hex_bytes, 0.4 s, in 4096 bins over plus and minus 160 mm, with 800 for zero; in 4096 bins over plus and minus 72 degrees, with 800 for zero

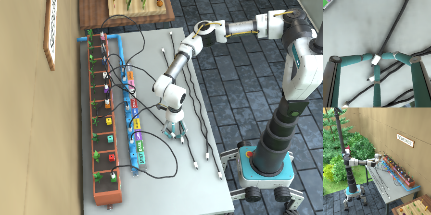R 59 1482 1011, 0 100 0, 84 0 55, 27, tips 0 -20 199, 17 10 199, -17 10 199. Base. Camera 2294, 0 78 62, 100 0 0

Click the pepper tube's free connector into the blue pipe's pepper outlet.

8037FE7F5800800800E528008358027CD7E28058367E47FF800800800
